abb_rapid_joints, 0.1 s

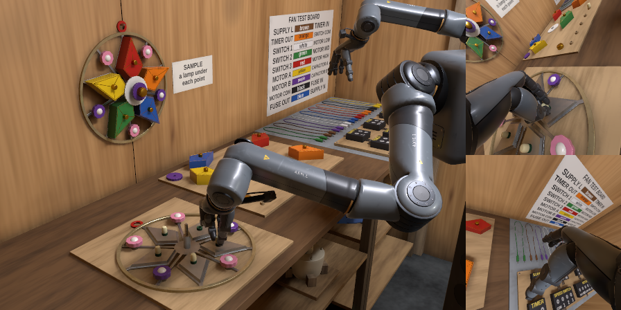R joints 97 38 -68 80 -112 82 -117, 604 53 283, 0 0 -100, 100 0 0, 96, tips 17 -13 122, 29 106 123, 6 107 125, -18 107 121. L joints -47 23 71 106 88 -83 -58, 76 655 43, 7 2 -100, -100 0 -7, 3, tips 17 -36 123, 24 -55 125, 6 -56 124, -13 -42 57. Torso joints 614. Base. Camera -774 895 586, 89 -28 -36, -30 -95 0
T_ROB_R: MoveAbsJ [97.1,38.3,-68.3,80.0,-111.7,82.5,-117.5], vmax, fine, tool0;
T_ROB_R: g_MoveTo 96.0;
T_ROB_R: Set_thumb [16.8,-12.7,121.9];
T_ROB_R: Set_index [29.1,106.0,123.5];
T_ROB_R: Set_middle [5.6,107.0,124.6];
T_ROB_R: Set_ring [-18.0,106.8,121.1];
T_ROB_L: MoveAbsJ [-47.1,22.8,70.7,105.8,88.3,-83.0,-57.9], vmax, fine, tool0;
T_ROB_L: g_MoveTo 3.0;
T_ROB_L: Set_thumb [16.5,-36.0,123.2];
T_ROB_L: Set_index [24.2,-54.6,124.6];
T_ROB_L: Set_middle [5.6,-56.4,124.0];
T_ROB_L: Set_ring [-13.5,-42.3,57.2];
Set_torso [614.5];
Set_base [0.0,0.0,0.0];

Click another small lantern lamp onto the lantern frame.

T_ROB_R: MoveAbsJ [97.3,37.9,-68.3,79.5,-111.7,82.5,-117.5], vmax, fine, tool0;
T_ROB_L: MoveAbsJ [-46.5,22.8,69.9,104.7,87.8,-82.5,-58.7], vmax, fine, tool0;
T_ROB_L: g_MoveTo 0.0;
T_ROB_L: Set_thumb [21.4,-69.6,106.3];
T_ROB_L: Set_index [23.2,-36.8,116.7];
T_ROB_L: Set_middle [5.6,-40.5,115.2];
T_ROB_L: Set_ring [-13.3,-42.2,57.7];
Set_base [0.0,0.1,0.0];
